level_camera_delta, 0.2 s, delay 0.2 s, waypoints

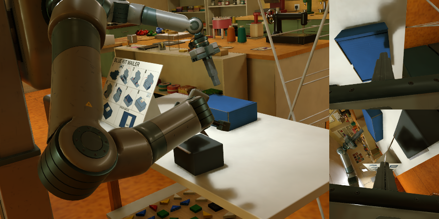R 25 340 1045, -7 30 95, -54 79 -29, 0. L 189 377 1566, 28 94 -22, 80 -10 59, 0. Base. Camera 516, -3 29 96, 100 10 0

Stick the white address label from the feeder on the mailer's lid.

R546483595500499501501 L501500500499500499500 B500501500
